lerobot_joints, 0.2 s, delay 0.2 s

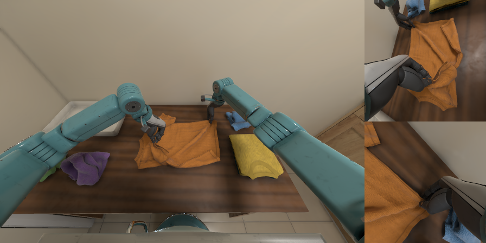R joints 71 9 -52 40 45 -83 23, 603 -162 837, -50 -1 -87, 87 0 -50, 0, tips 17 44 122, 22 57 125, 4 53 124. L joints 63 32 -59 112 60 -96 23, 427 119 918, -29 27 -92, -67 63 39, 0, tips 18 -46 122, 22 -55 125, 6 -51 124. Torso joints 301. Base. Head 0 49. Camera 149 0 1353, 66 0 -75, 0 -100 0
{"right_j1.pos": 71.0, "right_j2.pos": 8.7, "right_j3.pos": -51.5, "right_j4.pos": 40.3, "right_j5.pos": 44.9, "right_j6.pos": -83.0, "right_j7.pos": 22.9, "right_grip.pos": 0, "right_thumb_x.pos": 17.0, "right_thumb_y.pos": 44.2, "right_thumb_z.pos": 122.0, "right_index_x.pos": 22.4, "right_index_y.pos": 57.2, "right_index_z.pos": 125.3, "right_middle_x.pos": 4.2, "right_middle_y.pos": 52.9, "right_middle_z.pos": 124.0, "left_j1.pos": 62.6, "left_j2.pos": 32.1, "left_j3.pos": -58.9, "left_j4.pos": 111.6, "left_j5.pos": 60.1, "left_j6.pos": -96.3, "left_j7.pos": 22.6, "left_grip.pos": 0, "left_thumb_x.pos": 18.2, "left_thumb_y.pos": -46.2, "left_thumb_z.pos": 121.8, "left_index_x.pos": 22.2, "left_index_y.pos": -55.0, "left_index_z.pos": 125.4, "left_middle_x.pos": 5.5, "left_middle_y.pos": -51.0, "left_middle_z.pos": 123.5, "t1.pos": 300.7, "forward.pos": 0.0, "left.pos": 0.0, "turn_left.pos": 0.0, "pan.pos": 0.0, "tilt.pos": 48.7}

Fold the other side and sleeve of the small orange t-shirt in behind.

{"right_j1.pos": 71.0, "right_j2.pos": 8.6, "right_j3.pos": -51.5, "right_j4.pos": 40.2, "right_j5.pos": 44.9, "right_j6.pos": -83.0, "right_j7.pos": 22.8, "right_grip.pos": 0, "right_thumb_x.pos": 19.9, "right_thumb_y.pos": 73.9, "right_thumb_z.pos": 104.9, "right_index_x.pos": 19.1, "right_index_y.pos": 32.5, "right_index_z.pos": 113.1, "right_middle_x.pos": 4.8, "right_middle_y.pos": 43.1, "right_middle_z.pos": 118.7, "left_j1.pos": 64.1, "left_j2.pos": 26.2, "left_j3.pos": -61.6, "left_j4.pos": 96.4, "left_j5.pos": 57.8, "left_j6.pos": -96.1, "left_j7.pos": 20.8, "left_grip.pos": 0, "left_thumb_x.pos": 20.3, "left_thumb_y.pos": -74.3, "left_thumb_z.pos": 105.5, "left_index_x.pos": 19.0, "left_index_y.pos": -30.4, "left_index_z.pos": 112.9, "left_middle_x.pos": 4.9, "left_middle_y.pos": -42.7, "left_middle_z.pos": 119.0, "t1.pos": 300.7, "forward.pos": -0.1, "left.pos": 0.0, "turn_left.pos": 0.0, "pan.pos": 0.1, "tilt.pos": 48.7}
